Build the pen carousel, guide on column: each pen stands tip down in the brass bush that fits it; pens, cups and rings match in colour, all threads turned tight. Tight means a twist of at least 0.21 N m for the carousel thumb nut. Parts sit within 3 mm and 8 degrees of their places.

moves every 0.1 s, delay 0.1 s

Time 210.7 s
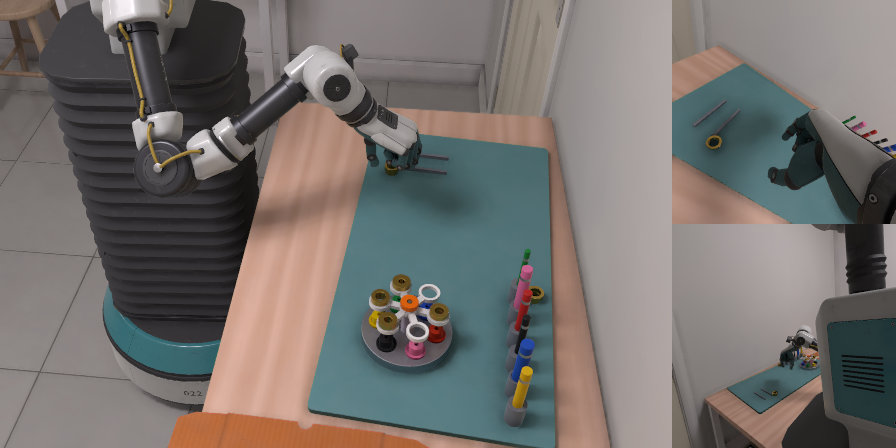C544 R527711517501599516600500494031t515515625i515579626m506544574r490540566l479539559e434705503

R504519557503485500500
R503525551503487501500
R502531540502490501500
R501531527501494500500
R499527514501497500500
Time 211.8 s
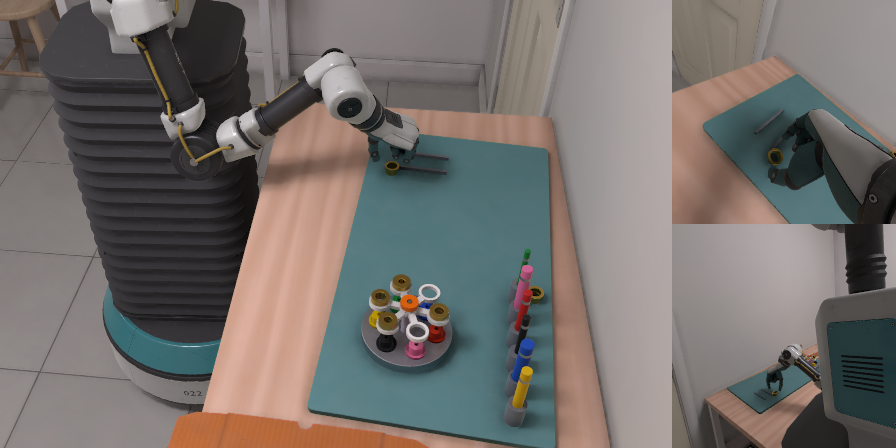C544 R529728540497598521599500515031t515515625i515579626m506544574r490540566l479539559e437719533

hold
R500499500
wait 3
R499505501t500506500i500494500
R499512501
R498515501i500493500
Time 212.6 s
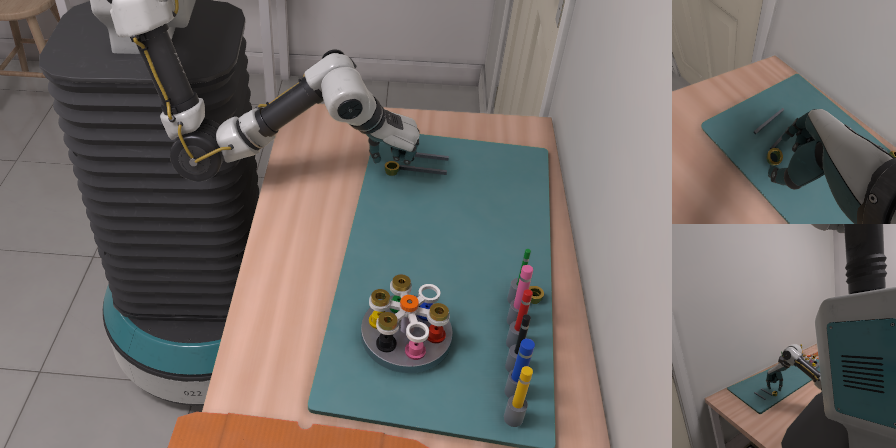C544 R529731540497598521599500515025t515519625i515574626m506544574r490540566l479539559e436719534

R499512501t500505500i500493500
R499507501t500505500i500493500
R500503502t500505500i500493500
R499501501t499505499i500493499
Rt499506499i500492499
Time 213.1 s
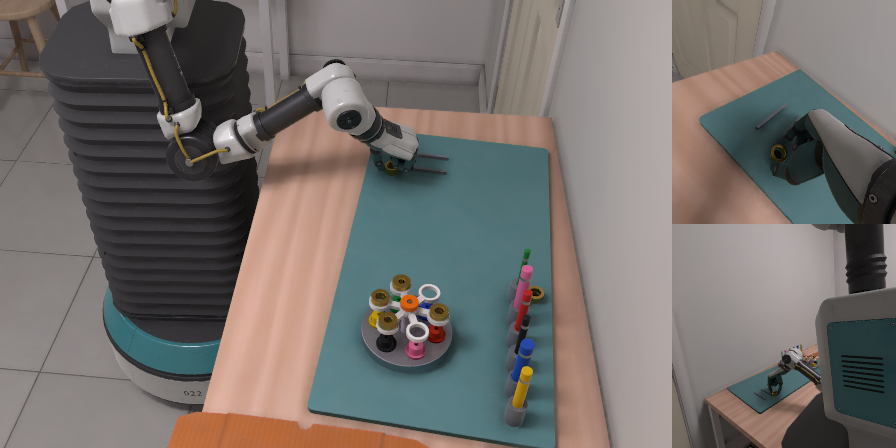C544 R529734540497598521599500514014t515526625i515566626m506544574r490540566l479539559e435720534

Rt500504499i501494498
R499500501t501508498i502489497m500500498r500500498l500501499
Rt501514496i502484495m500500497r500500497l501500497
Rt501515496i502484495m500500497r500500497l501500497
Rm500500497r500500497l501500497
Rm500500497r500500497
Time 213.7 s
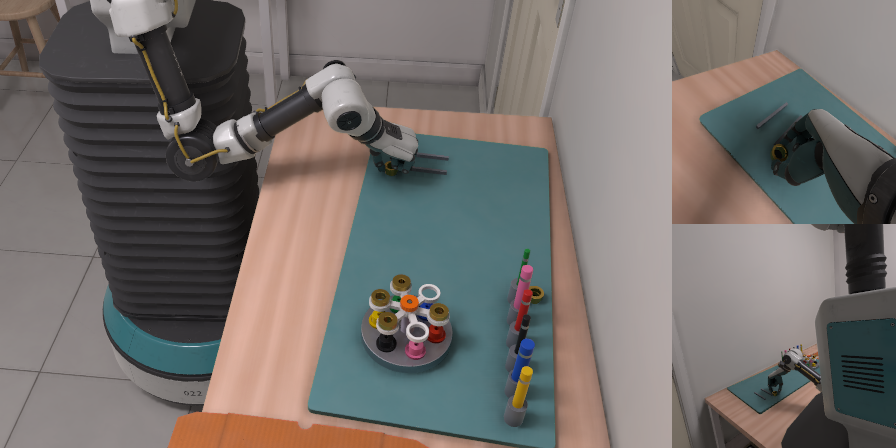C544 R529735540497598521599500515012t515527624i515565625m506544571r490540563l479539556e435720534

Rm500500497r500500497l500500498
R499493501m500500497r500500497l500500498
R499482500
R501468493500502499500t501512497i502487497m500500497r500501497l500501498
R502458481500506499500t501508498i501491498m500500497
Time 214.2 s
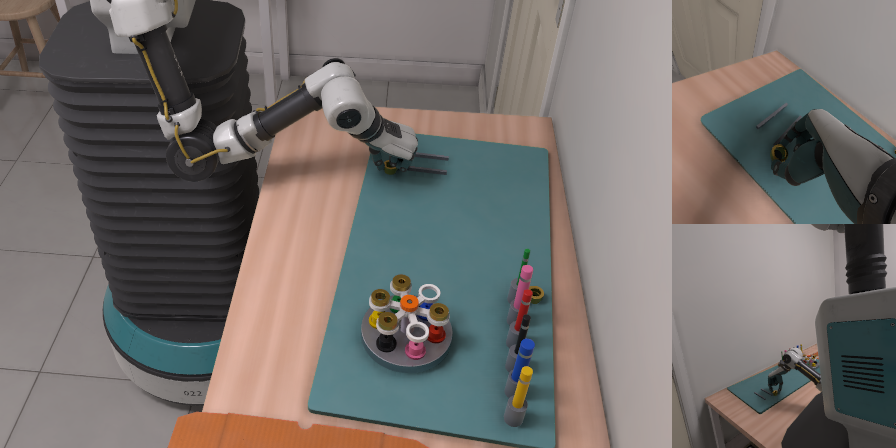C544 R529731540497598521599500514012t515527624i515565625m507544566r491540559l479539553e436719532

R503457468500510500500t501506499i501492499l500501499
R503463457500513500500i501492498r499502500l500501500
R504473450500515500500m500500501
R505480446500516500500
R505486445500517500500
